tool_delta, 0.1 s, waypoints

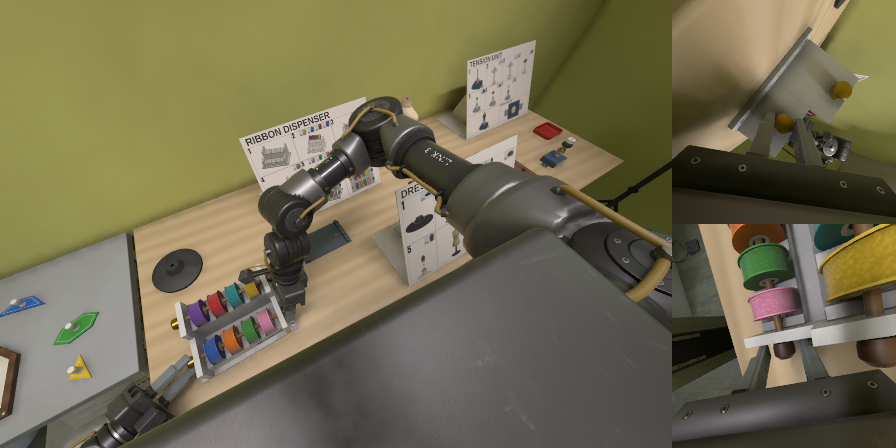R -124 611 160, -13 93 -35, -47 25 84, 38. L -329 614 37, 52 21 82, -21 -90 37, 25. Base. Camera 668, 0 83 56, 100 0 0

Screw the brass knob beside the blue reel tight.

R500500500501501500500 L501500500500499499515 B500500500
